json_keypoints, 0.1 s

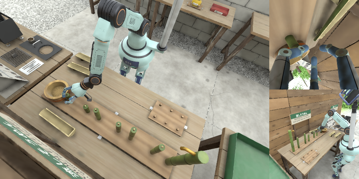R 585 -242 121, 54 -60 -60, 57 -27 78, 34, tips 0 -25 147, 22 13 147, -21 12 147. Base. Camera 828 215 891, -53 -9 -84, -34 94 11
{"arm": {"points": [521.0, -170.4, 192.4, 570.2, -234.6, 99.8, 600.6, -249.2, 141.6], "thumb": [0.0, -25.0, 146.7], "index": [21.6, 12.5, 146.5], "middle": [-21.4, 12.2, 146.8]}, "base": [0.0, 0.0, 0.000]}

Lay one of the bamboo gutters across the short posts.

{"arm": {"points": [523.1, -173.9, 190.9, 573.9, -239.4, 100.0, 610.0, -244.1, 139.5], "thumb": [0.0, -25.2, 146.7], "index": [21.6, 12.7, 147.3], "middle": [-21.4, 12.7, 147.0]}, "base": [-0.1, 0.0, 0.000]}
